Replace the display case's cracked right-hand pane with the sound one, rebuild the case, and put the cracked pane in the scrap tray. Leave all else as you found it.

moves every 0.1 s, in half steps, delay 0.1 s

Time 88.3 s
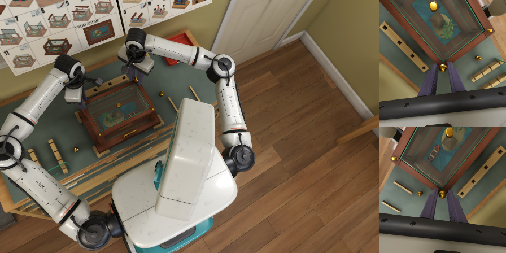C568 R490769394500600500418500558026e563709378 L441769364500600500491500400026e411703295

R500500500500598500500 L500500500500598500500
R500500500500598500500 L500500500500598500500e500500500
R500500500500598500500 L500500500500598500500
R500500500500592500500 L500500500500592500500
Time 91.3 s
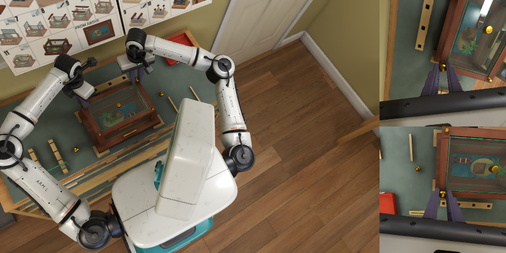C568 R490769394500600500420500440019e563711378 L441769364500600500592500461019e412699294

R498500500500480500500
hold
R502500500500506500500 L500500500500506500500
R502500500500542500500 L500500500500540500500
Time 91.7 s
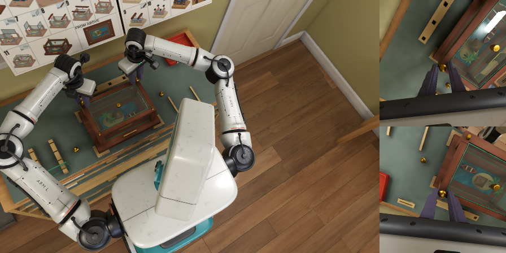C568 R490769394500600500431500428026e563711378 L441769364500600500597500476026e413697294

R500500500500580500500e502490498 L500500500500580500500
R500500500500596500500 L500500500500596500500
R500500502500598500500 L500500500500598500500
R500500500500598500500 L500500500500598500500
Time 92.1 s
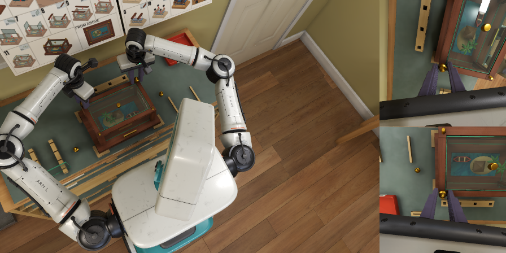C568 R490769394500600500403500477026e563710378 L441769364500600500568500427026e412700294

R500500500500598500500 L500500500500598500500
R500500500500600500500 L500500500500600500500
R500500500500600500500 L500500502500600500500e500504500
R500500500500598500500 L500500500500598500500
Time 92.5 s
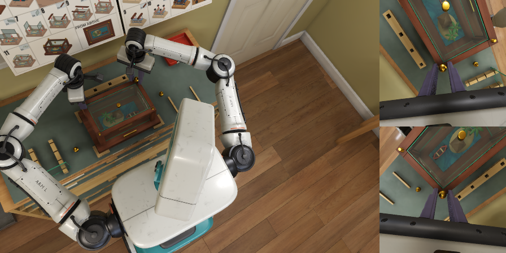C568 R490769394501600500413501550026e563709378 L441769364500600500500500400026e412702295

R500500500502598500500 L500500500500598500500
R500500500502598500500e502488498 L500500500500598500500
R500500500500598500500 L500500500500598500500
R500500500500600502500 L500500500500600500500
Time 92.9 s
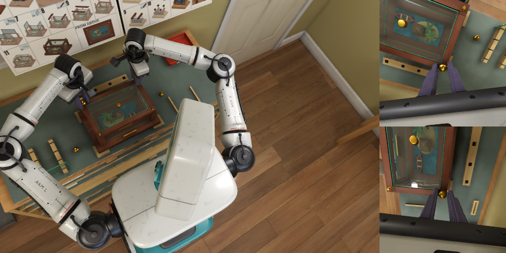C568 R490769394501600500470500595026e563707377 L441769364500600500433500426026e411705295

R500500500500592502500 L500502500500592500500
R500500500500558500500 L500500500500556500500
L500500500500520502500
L500500500
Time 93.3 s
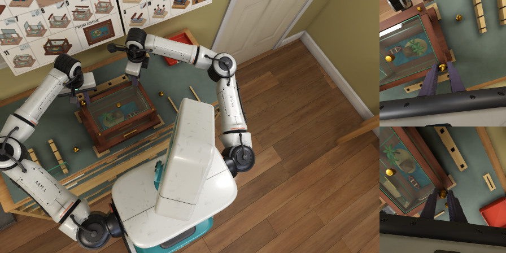C568 R490769394500600500524500597026e563707377 L441769364500600500404500471026e411706295

R500500500500500500474 L500500500500500500475
hold
R500500500
hold
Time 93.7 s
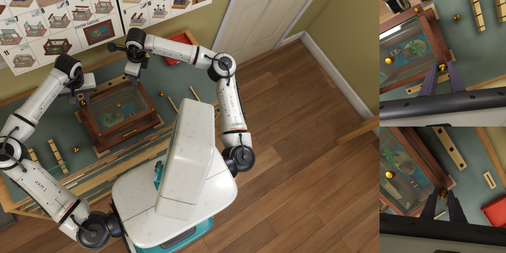C568 R490769394500600500524500597026e563707377 L441769364500600500404500472026e411706295

hold
hold
R500500500500492500500 L500500500500492500500
R500500500500458500500 L500500500500458500500e502492500
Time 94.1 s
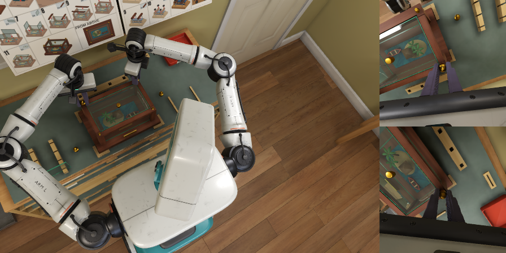C568 R490769394500600500523500597019e563707377 L441769364500600500404500471019e411706295

R500500500500422500500 L500500500500422500500
R500500500500404500500 L500500500500406500500
R500500500500402500500 L500500500500402500500
R500500500500402500500 L500500500500400500500e502486498
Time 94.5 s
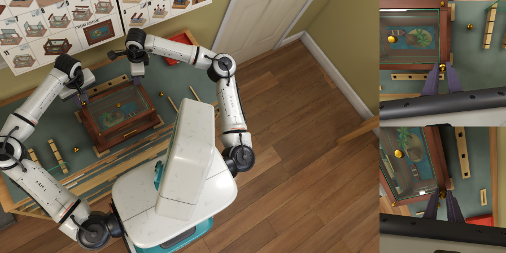C568 R490769394500600500466500594019e563708378 L441769364500600500436500423019e411704295

R500500500500400500500 L500500500500400500500
R500500500500400500500 L500500500500402500500
R500500500500402500500 L500500500500402500500
R500500502500402500500 L500500500500402500500
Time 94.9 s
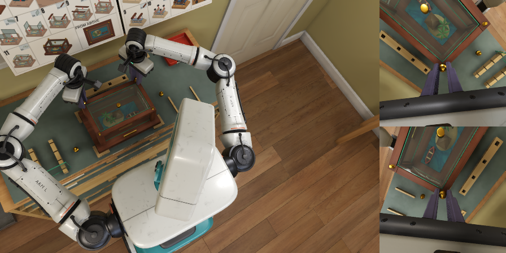C568 R490769394500600500415500553019e563709378 L441769364500600500496500400019e412702295

R500500502500402500500 L500500500500402500500e504486499
R500500500500402500500 L500500500500400500500
R500500500500400500500 L500500500500400500500
R500500500500400500500 L500500500500402500500
